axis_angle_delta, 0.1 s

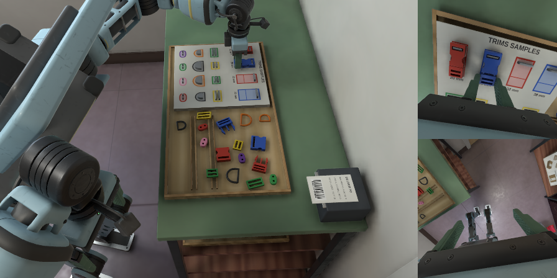R 396 -173 311, 0 0 -100, 0 -100 0, 110. L 465 573 45, 1 1 -100, 32 -95 0, 32. Base. Camera 641 -337 907, -17 55 -82, 96 27 -2

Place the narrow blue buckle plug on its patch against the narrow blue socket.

right position: 0.0 0.0 0.0
left position: 0.3 0.1 0.0; rotation: -0.48 0.83 0.29 0.2; gripper: 4.7
base: 0.0 0.0 0.0
